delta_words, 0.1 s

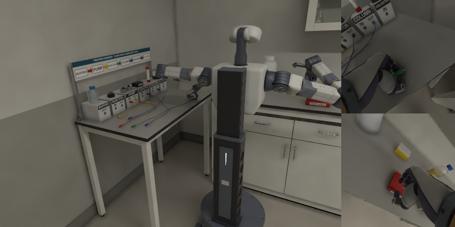R 931 483 1580, 0 100 0, 52 0 86, 13, tips 17 27 106, 17 67 108, 6 43 74, -10 40 66, -22 39 60. L 162 630 1887, 17 97 19, 75 0 -66, 13, tips 17 -27 106, 17 -67 108, 6 -44 74, -10 -40 66, -21 -39 60. Base. Camera 1546, -2 37 93, 100 6 0

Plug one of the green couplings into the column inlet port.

R open 1t500500500i500500500m500500500r500500500l500500500 L right 0 close 7t501495500i501505500m500500500r500500500l501500499
